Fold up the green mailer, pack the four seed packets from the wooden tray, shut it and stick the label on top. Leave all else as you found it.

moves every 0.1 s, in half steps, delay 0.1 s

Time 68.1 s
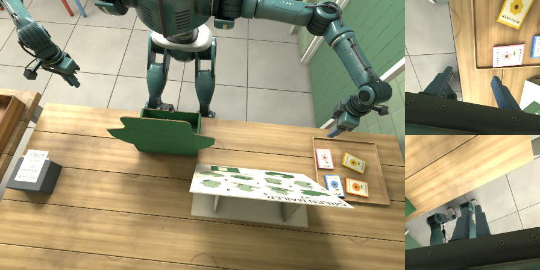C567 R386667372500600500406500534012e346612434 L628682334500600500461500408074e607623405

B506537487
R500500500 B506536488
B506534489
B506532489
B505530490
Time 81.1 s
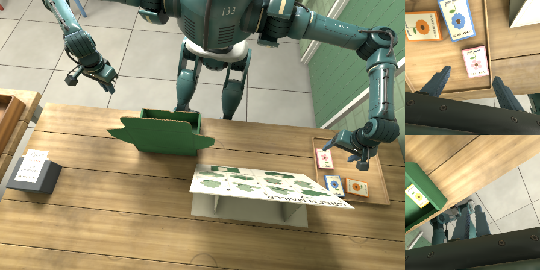C567 R417667366500600500409500543012e380612431 L626688312506600503422503562088e640625383

L493528504506590494506
L494528503506590494500
L493528501506588494504
L494528503506576494500
L497528500504558496500
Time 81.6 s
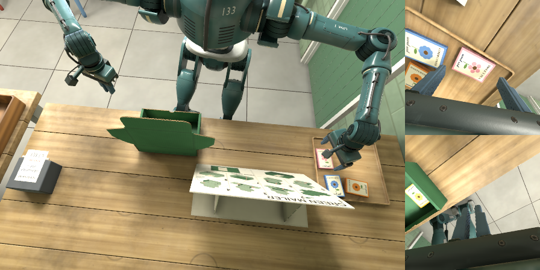C567 R417667366500600500409500543012e380612432 L624696313513599500492501600098e639626382

L501530501501532499500
L504530501
L506530500500500500500
L504528499500500500496
L503518500
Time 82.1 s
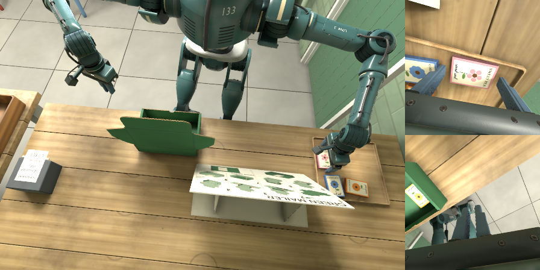C567 R417667366500600500409500543012e380612432 L624704313514599499507500600095e639627381

L500504500500498500496
hold
L500500500500500500496
hold
L500500500500500500496
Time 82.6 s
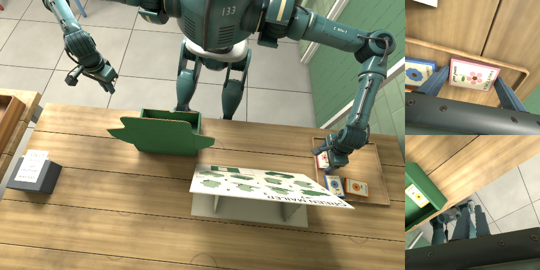C567 R417667366500600500409500543012e380612432 L625705313514599499506500600083e639627381

hold
L500500500500500500496
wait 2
L500500500500500500496
L500500500500500500496
L500500500500500500505
hold
L500494500
L497462500
L490428501
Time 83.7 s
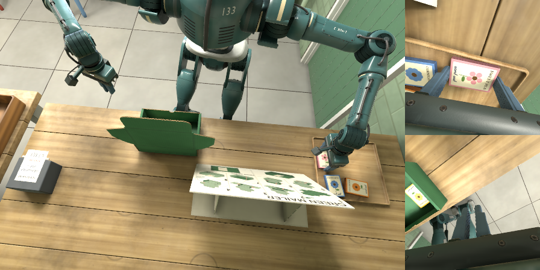C567 R417667366500600500409500543012e380612432 L625703313514599500506499600081e639626382

L472424505
L449440511500500503500
L419460518
L394474526501500504500
L381482527503502506500
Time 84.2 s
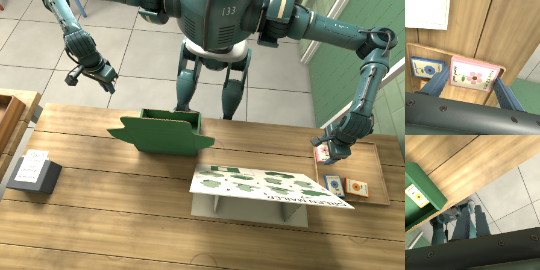C567 R417667366500600500409500543012e380612431 L610687316512599499506501600081e639625382

Re501500499 L378486527501502507500e482486459
L377486528500500506500
L377484528500500506500
L375486530501500507500
L377484528501500507500
